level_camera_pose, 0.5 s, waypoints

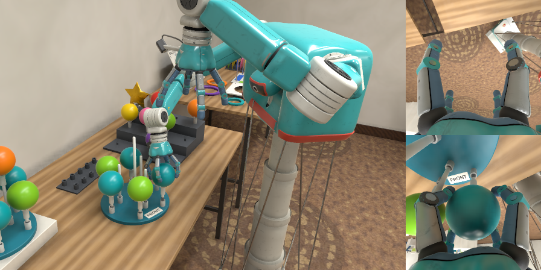R -88 715 1130, 19 93 -31, 96 -25 -16, 81, tips 0 -49 123, 48 0 123, 0 45 123, -46 0 123. L -1 279 749, 0 100 0, -25 0 97, 126, tips 0 73 123, 73 0 123, 0 -73 123, -73 0 123. Base. Camera 1602, 3 43 90, 100 -7 0
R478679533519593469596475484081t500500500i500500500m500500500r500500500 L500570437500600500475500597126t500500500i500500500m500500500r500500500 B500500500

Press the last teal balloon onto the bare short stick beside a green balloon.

R478682533519593470596475484067t500513498i478498497m501479497r522498497
